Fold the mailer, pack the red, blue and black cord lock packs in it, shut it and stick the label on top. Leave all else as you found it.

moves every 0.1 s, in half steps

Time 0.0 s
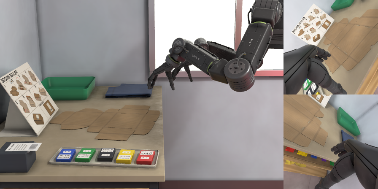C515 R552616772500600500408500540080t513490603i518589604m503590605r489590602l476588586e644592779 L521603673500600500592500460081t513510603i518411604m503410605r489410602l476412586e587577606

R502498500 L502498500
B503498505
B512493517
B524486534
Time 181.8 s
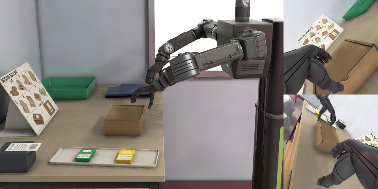C515 R519620767492599489441487420062t512502605i518577605m504577605r489577602l477577591e594555827 L498627698469594510590533471061t512498605i517424605m503425605r490424602l477428593e540571614

R550478535514518490500 L465480390502482512500t500489500i500511500m500512500r500511500e539490424
R528488516 L465484384502484510500t500490500i500511500m500512500r500512500e543482425
L465486384500484510500t500490500i500511500m500510500r500511500l499502499e545482429
L463486384500484510500t500490500i500505500m500505500r500505500l499505500e549484431
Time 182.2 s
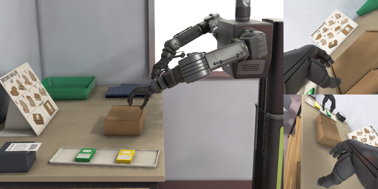C515 R525617772496600496435494425062t512502605i518577605m504577605r489578602l477577591e601549827 L492623679461592508590539480033t512485605i517439606m503440605r490439602l477436591e548568601

L463486384500482510500t500496500i500505500m500504500r500504500e551486435
L465484384500482510500t500496500e551486441
L465484384500484510500t501494498i500505499m500503499e551488447
R502500498 L465486384502484510500t500498500i500501500m500501500e551488451
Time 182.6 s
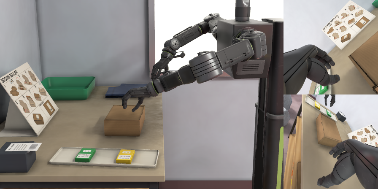C515 R525617772496600496435494424062t512502605i518577605m504577605r489578602l477577591e601549827 L485621660456590504589544489022t513478605i517444605m503444605r490442602l477441592e556566591

L463486384502484510500
L463486384502482510500m500499500
L465484384500482510500
L466484382500482508500e540492471
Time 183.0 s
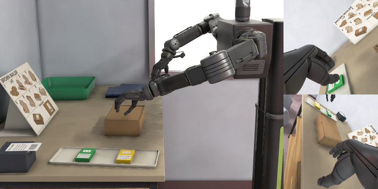C515 R525617772496600496435494424062t512502605i518577605m504577605r489578602l477577591e601549827 L479618640451587500587549499022t512478605i517444605m503444605r490443602l477441592e565565583

L465484384500484508500e534490476
L465484384500484510500e530492480
L465486386500484510500e526496484
L467488390500484510500e520498488
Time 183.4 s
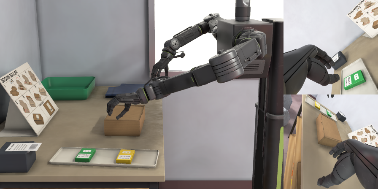C515 R525617772496600496435494424062t512502605i518577605m504577605r489578602l477577591e600549827 L472616620447584495584554507022t512478605i517444606m503443605r490443602l477441592e571563579

L477490422
L491492460500494504500
hold
hold
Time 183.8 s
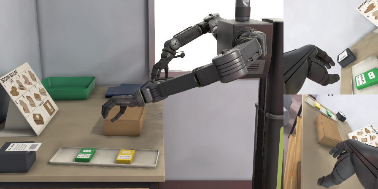C515 R525617772496600496435494424062t512502605i518577605m504577605r489578602l477577591e600549827 L469615609445583493582556511022t512478605i517444606m503443605r490443602l477441592e573563578

hold
L502500500
hold
hold
R504498500 L504498500
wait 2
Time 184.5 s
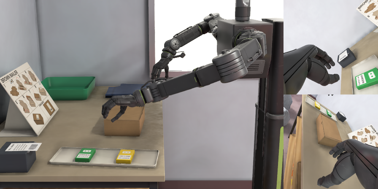C515 R525617772496600496435494424062t512502605i518577605m504577605r489578602l477577591e601549827 L469615609444583492582556511022t512478605i517444606m503443605r490443602l477441592e573563578

hold
hold
B502503498
B510512492
B520523485
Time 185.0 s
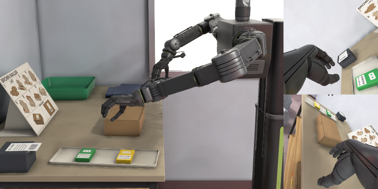C515 R525617772496600495434494425062t512502605i518577605m504577605r489578602l477577591e600549826 L468614610444583493582556510022t512478605i517444606m503443605r490443602l477441592e570563577

B529533478
B535540474
B537543472
B535540474
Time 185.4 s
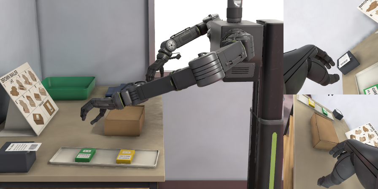C515 R517617761496600496429495430062t512502605i518577605m504577605r489578602l477577591e596549810 L448615603444583497583556504022t512478605i517444605m503443605r490443602l477441592e549563564

B529532478
R508500508500500500500 B520522485
B509511493
L508492506
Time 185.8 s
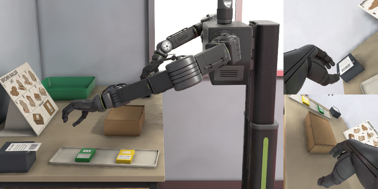C515 R511617755496600497426495433062t512502605i518577605m504577605r489578602l477577591e594548801 L435615601444583500583556500022t512478605i517444606m503443605r490443602l477441592e534563557

R508498504
hold
hold
hold
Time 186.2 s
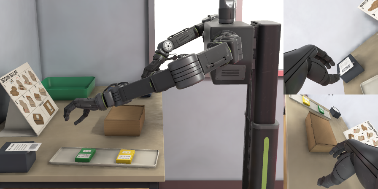C515 R512617756496600497426495433062t512502605i518577605m504577605r489578602l477577591e594549801 L436614602444583500583556500022t512478605i517444605m503443605r490443602l477441592e534563557

hold
hold
hold
hold
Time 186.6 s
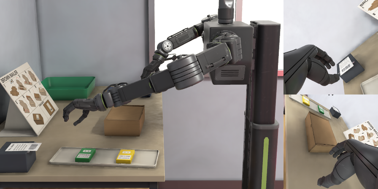C515 R512617756496600497426495433062t512502605i518577605m504577605r489578602l477577591e594549801 L436615601444583500583556500022t512478605i517444606m503443605r490443602l477441592e534563557

hold
L468520502500500504500
L434540501500500506500
L408554497500500512500
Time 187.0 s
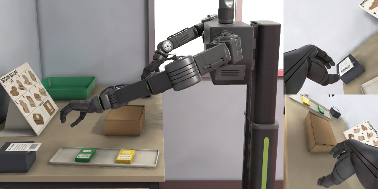C515 R512617756496600497426495433062t512502605i518577605m504577605r489578602l477577591e594549801 L431617601443582500582557500022t512478605i517444606m503443605r490443602l477441592e531565560

L400558493500500516500
L400556489500500518500e447568577
L408554487500500518500e449570585
L438538489
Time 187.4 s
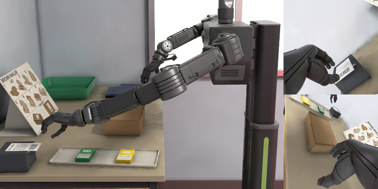C515 R512617756496600497426495433062t512502605i518577605m504577605r489578602l477577591e594549801 L413627600436576500576564500022t512478605i517444606m503443605r490443602l477441592e522576572

L470522494500498508500
hold
hold
hold
